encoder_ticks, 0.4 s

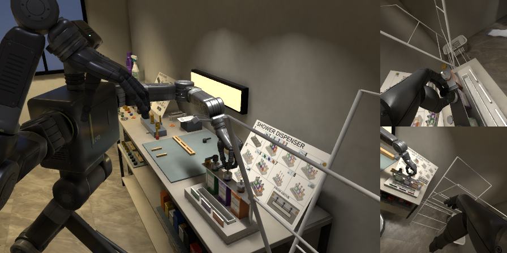R joints 110 67 -40 102 -75 116 -162, 322 -344 548, 0 0 -100, 89 45 0, 96, tips 15 -12 123, 21 106 124, 4 106 125, -13 107 122, -28 104 102. L joints 85 42 -85 101 75 -54 19, 516 92 204, 0 -4 -100, -73 68 -3, 15, tips 15 -32 123, 24 -61 125, 6 -64 125, -10 -43 56, -22 -42 51. Torso joints 301. Base. Camera 596 -845 736, -21 90 -37, 98 22 -2
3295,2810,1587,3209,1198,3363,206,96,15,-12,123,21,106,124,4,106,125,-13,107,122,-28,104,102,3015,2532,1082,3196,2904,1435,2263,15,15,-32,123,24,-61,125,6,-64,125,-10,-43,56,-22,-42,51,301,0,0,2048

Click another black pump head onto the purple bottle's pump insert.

3295,2809,1587,3209,1197,3363,206,96,15,-12,123,21,106,124,4,106,125,-13,107,122,-28,104,102,3009,2530,1078,3193,2895,1438,2263,0,18,-59,112,21,-47,119,6,-51,119,-10,-42,56,-21,-42,51,301,0,0,2048
